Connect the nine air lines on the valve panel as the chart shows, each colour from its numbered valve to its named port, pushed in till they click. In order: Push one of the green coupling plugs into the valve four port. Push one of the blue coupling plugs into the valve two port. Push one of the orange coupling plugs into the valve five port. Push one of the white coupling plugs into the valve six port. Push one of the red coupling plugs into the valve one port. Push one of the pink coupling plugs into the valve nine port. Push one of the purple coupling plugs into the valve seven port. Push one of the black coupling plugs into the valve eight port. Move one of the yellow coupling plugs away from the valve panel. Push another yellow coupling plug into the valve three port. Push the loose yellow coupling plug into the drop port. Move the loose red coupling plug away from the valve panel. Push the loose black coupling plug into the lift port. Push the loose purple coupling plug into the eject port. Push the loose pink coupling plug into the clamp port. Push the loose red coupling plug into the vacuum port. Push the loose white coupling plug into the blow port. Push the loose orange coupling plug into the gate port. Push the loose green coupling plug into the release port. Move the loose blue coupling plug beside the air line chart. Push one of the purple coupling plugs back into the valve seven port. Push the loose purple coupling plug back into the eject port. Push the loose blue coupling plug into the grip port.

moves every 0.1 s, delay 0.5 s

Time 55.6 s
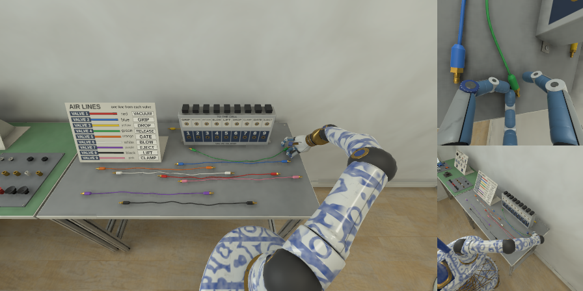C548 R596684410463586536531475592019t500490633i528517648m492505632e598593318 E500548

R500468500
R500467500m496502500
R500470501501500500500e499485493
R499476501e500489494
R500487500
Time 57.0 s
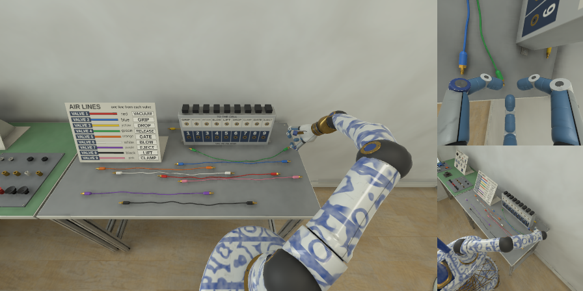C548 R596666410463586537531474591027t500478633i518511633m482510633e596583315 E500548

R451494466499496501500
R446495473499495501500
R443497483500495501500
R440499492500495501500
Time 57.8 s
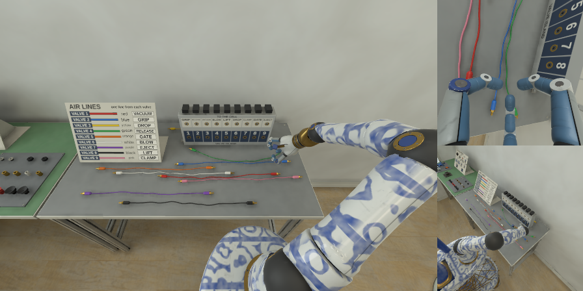C548 R564662386461585534524473593027t500478633i518511633m482510633e590559300 E500548

R440500501500496501500
R440501503501495501500
R442502510501495501500
R443503517500496501500
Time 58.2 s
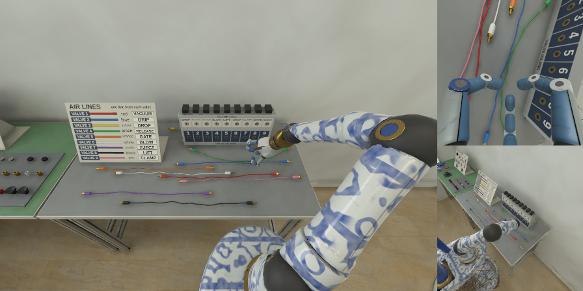C548 R539662384458585531517474595027t500478633i518511633m482510633e580555305 E500548

R446505524500497500500
R449507529501497500500
R452508530501497501500
R458510528501497501500
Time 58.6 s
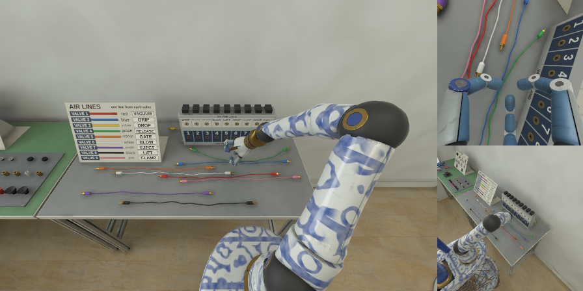C548 R513662384456585529512474596027t500478633i518511633m482510633e568554313 E500548

R470514520
R484517511501499500500
R495511505
R499504502
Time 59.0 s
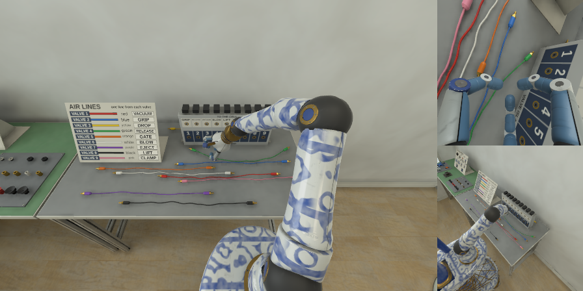C548 R491664394454585526506474596027t500478633i518511633m482510633e553560324 E500548

hold
hold
hold
hold
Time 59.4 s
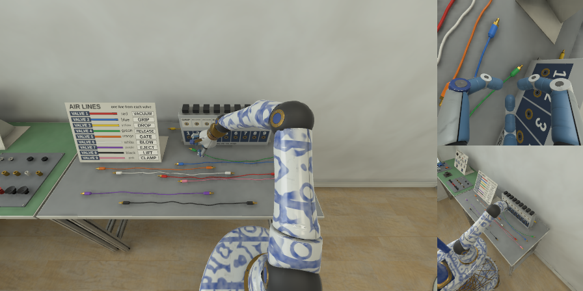C548 R477670402452584525503474596027t500478633i518511633m482510633e543568332 E500548

R501499500
hold
hold
hold
R494505505500503500500i501500500m499501500
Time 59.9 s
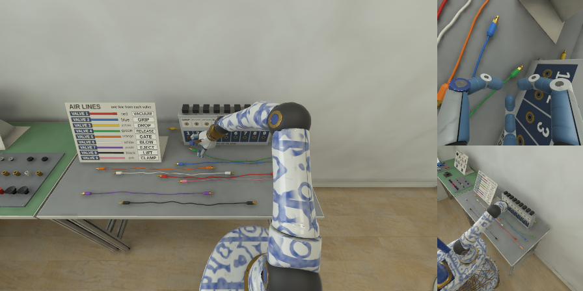C548 R477671403452584525503473596027t500478633i518511633m482510633e543569333 E500548

R488510511500506500500
R484513514500507500500
R484514514500507500500
R485517513501507501500
R488519510501506501500
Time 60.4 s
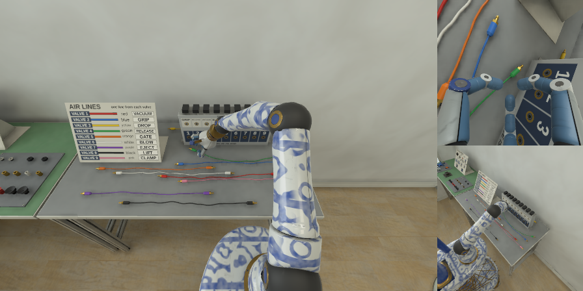C548 R477671403452584525503473596027t500478633i518511633m482510633e543569333 E500548

R493518507
R496515503
R499509501
hold
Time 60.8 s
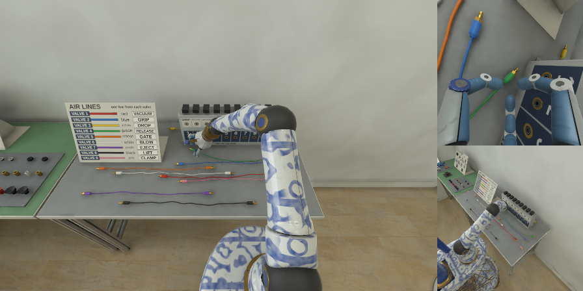C548 R471676408455584529512473596028t500478633i519511633m481511633e535574336 E500548

hold
R500502499t500503500i497498500m502498500
Rt500505500i495497500m507495500
Rm508494500
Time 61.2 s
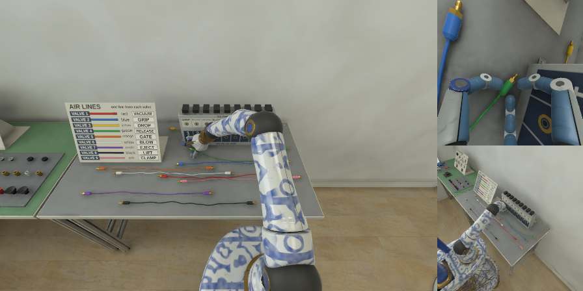C548 R468683411455584532517473595028t500478633i519511633m481511633e531580339 E500548

R500503500t500504500i495497500m504497500
Rt500504500i495497500m504498500
R500502501t500499500i499500500m501500500
Rt500501498i496498497m504497497
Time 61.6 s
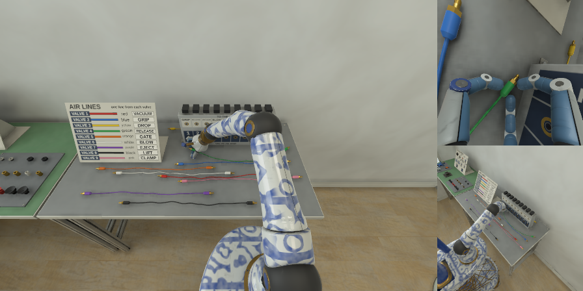C548 R467684411455584532517473595025t500480633i518510633m482511633e530580339 E500548

Rt500502497i495497496m505497496
Rm504497497
Rt500502499i497498499
R501500499
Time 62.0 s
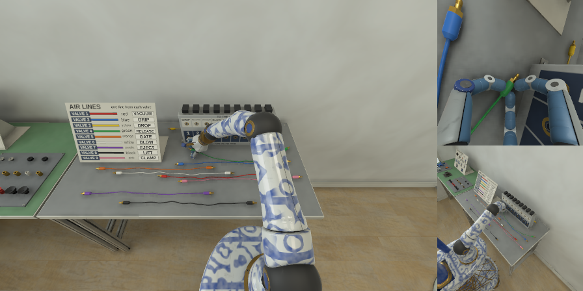C548 R467684411455584532517473595015t500484633i514508633m488507633e530580339 E500548

R505490496
R511478491500501499500
R519467484501508500500t500504499i498499500m504495497
R524466478502515500500t500504498i498499500m504495496
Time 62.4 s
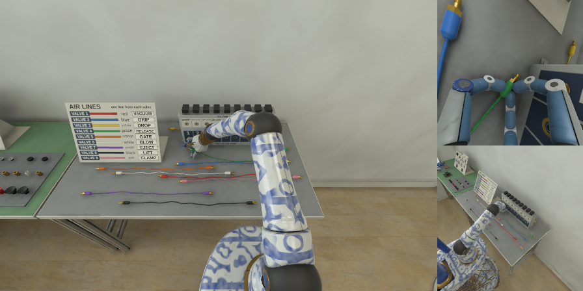C548 R467684411455583532517473595012t500484632i512507630m490507632e530581339 E500548

R525472474504521500500t500505497i497498499m505494495
R524480474505524500500t500506497i497498499m506493495
R524486475505526501500t500507496m507492494
R523489475506526501500i497498499
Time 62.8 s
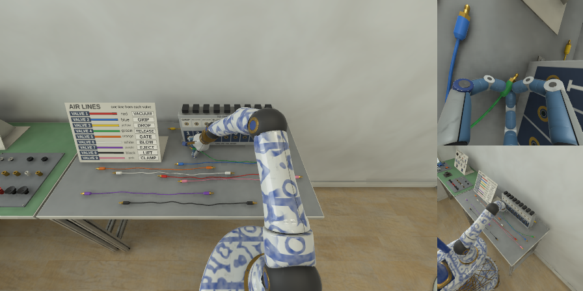C548 R470678408456584533519472594011t500484632i511506631m490507632e532576337 E500548

R523492475508526502500t500508495m508491492
R523496476509525503500e473488475
R524501479509525504500t500509494i496498498m508489491
R523505485510524504500
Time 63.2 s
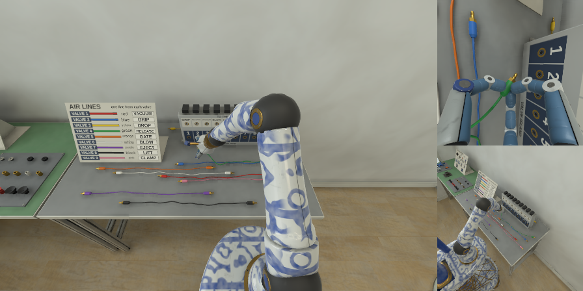C548 R481668399468580550546467582009t500484632i509505630m490507632e530558323 E500548

R519512505508519503500t500510493i495498497m509488489
R513518525506513502500
R507516533i497499499m508488490
R502508528m509487489
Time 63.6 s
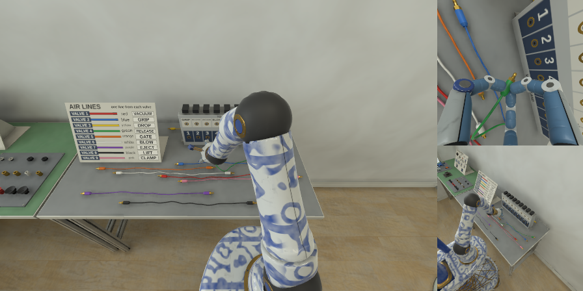C548 R491665389485573567573463557009t500484633i508504630m491507632e520549311 E500548

R500502516t500511492i497499499m510486488
hold
Rt500510494i500501502m508487490
Rt500508494i502502503m506489492
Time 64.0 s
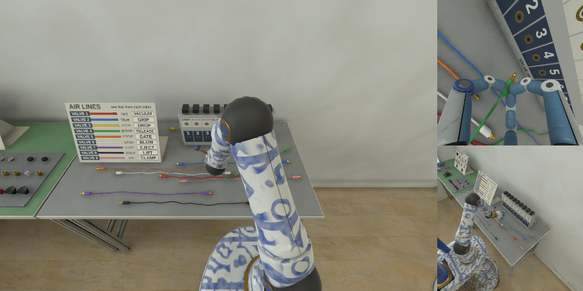C548 R499670393500565576586462533008t500484633i507504629m491507632e514554314 E500548

R500499501501501500500
R501498508501505500500t500509494
R502497516501509500500
R502497520501511501500
